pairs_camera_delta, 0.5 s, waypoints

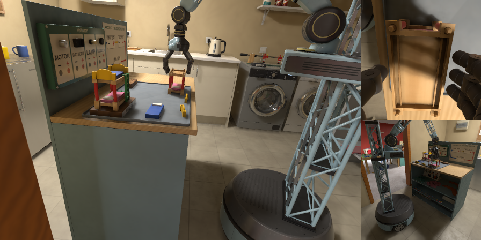R -17 -290 1131, -7 91 40, -100 -9 2, 97, tips 0 -64 176, 30 56 178, 0 56 178, -30 56 178. Base. Camera 1139, 8 -91 -40

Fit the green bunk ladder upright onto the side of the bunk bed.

position x=+1 y=-12 z=-5 grip=+2 thumb thumb_x=+0 thumb_y=+2 thumb_z=+0 index index_x=+0 index_y=+4 index_z=+0 middle middle_x=+0 middle_y=+4 middle_z=+0 ring ring_x=+0 ring_y=+4 ring_z=+0
